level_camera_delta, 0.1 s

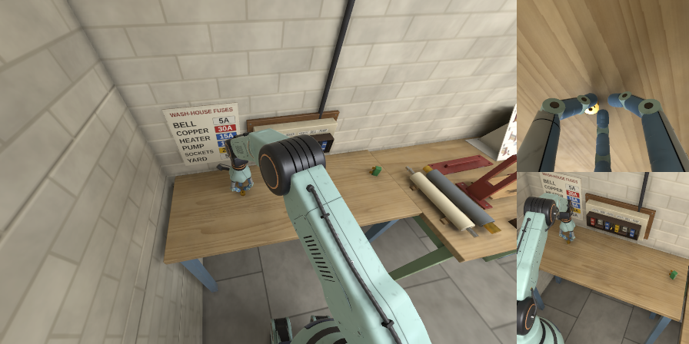R -79 691 521, -1 100 2, 69 -1 73, 18, tips 0 -18 145, 14 9 145, -14 8 145. Base. Head -3 48. Camera 1535, 0 75 67, 100 0 0

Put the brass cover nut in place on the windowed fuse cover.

R500493499515500506501t500500502i501500502m499501502
